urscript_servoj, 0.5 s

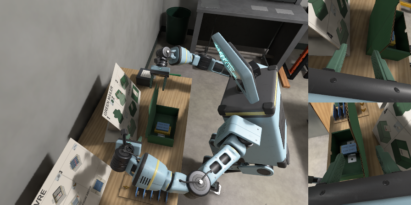R joints 127 -1 -61 50 -62 79 -51, 578 141 1082, -20 80 -57, 97 25 0, 63. L joints -46 109 91 65 -38 91 -75, 548 458 1019, 20 -79 -57, -97 -25 0, 50. Torso joints 315. Base. Camera 270 843 1833, 27 -59 -76, -90 -44 2
servoj([2.2129, -0.0211, -1.0729, 0.8650, -1.0855, 1.3769, -0.8869]) # right
rq_move(109) # right
servoj([-0.7999, 1.8950, 1.5968, 1.1310, -0.6585, 1.5871, -1.3157]) # left
rq_move(138) # left
set_torso([0.315])
set_base([0.000, 0.000, 0.0000])

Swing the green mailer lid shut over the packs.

servoj([2.1740, -0.0827, -1.1008, 0.8574, -1.1158, 1.3106, -0.8885]) # right
rq_move(180) # right
servoj([-0.7874, 1.8729, 1.5855, 1.2414, -0.6549, 1.5185, -1.2603]) # left
